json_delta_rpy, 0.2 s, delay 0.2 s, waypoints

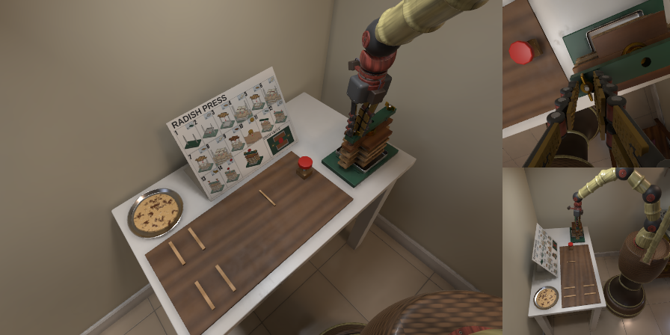R 647 68 207, 1 0 -100, 31 -95 0, 21. Camera 47 335 801, 62 6 -78, -1 -100 -8

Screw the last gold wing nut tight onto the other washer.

{"arm": {"position": {"x": -0.4, "y": 0.2, "z": 0.0}, "rotation": {"roll": 0.1, "pitch": 0.2, "yaw": 0.1}, "grip": 0.34}}
